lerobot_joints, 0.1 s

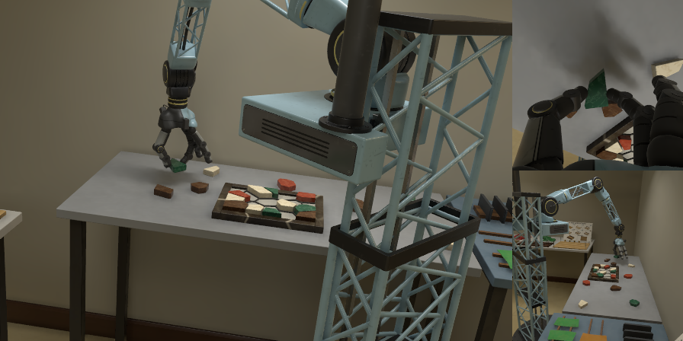R joints -5 65 -14 87 21 31 79, 792 -69 80, 0 -4 -100, -14 -99 4, 32, tips 0 -30 176, 30 101 174, 0 26 178, -30 102 173. Torso joints 732. Base. Camera -647 968 681, 68 -66 -33, -67 -74 11
{"j1.pos": -5.2, "j2.pos": 64.7, "j3.pos": -14.3, "j4.pos": 86.6, "j5.pos": 20.9, "j6.pos": 30.8, "j7.pos": 78.7, "grip.pos": 21, "thumb_x.pos": 0.0, "thumb_y.pos": -29.8, "thumb_z.pos": 175.6, "index_x.pos": 30.3, "index_y.pos": 100.6, "index_z.pos": 173.8, "middle_x.pos": 0.0, "middle_y.pos": 25.9, "middle_z.pos": 177.8, "ring_x.pos": -30.3, "ring_y.pos": 102.2, "ring_z.pos": 173.1, "t1.pos": 732.5, "forward.pos": 0.0, "left.pos": 0.0, "turn_left.pos": 0.0}

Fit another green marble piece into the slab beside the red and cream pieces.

{"j1.pos": 0.2, "j2.pos": 61.8, "j3.pos": -8.6, "j4.pos": 92.7, "j5.pos": 12.4, "j6.pos": 25.5, "j7.pos": 58.7, "grip.pos": 12, "thumb_x.pos": 0.0, "thumb_y.pos": -22.2, "thumb_z.pos": 173.7, "index_x.pos": 30.3, "index_y.pos": 97.0, "index_z.pos": 175.3, "middle_x.pos": 0.0, "middle_y.pos": 15.1, "middle_z.pos": 174.4, "ring_x.pos": -30.3, "ring_y.pos": 97.8, "ring_z.pos": 175.0, "t1.pos": 732.5, "forward.pos": 0.1, "left.pos": 0.0, "turn_left.pos": 0.0}
